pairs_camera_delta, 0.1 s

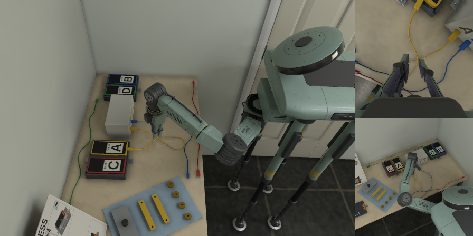R -101 63 1311, -6 65 76, -55 -65 52, 24. Base. Camera 1983, 5 -65 -76

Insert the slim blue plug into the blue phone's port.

position x=+29 y=+25 z=-20 rotation rx=+0.6 ry=-6.7 rz=-7.8 | base forward=+0 left=+0 turn_left=+0.0
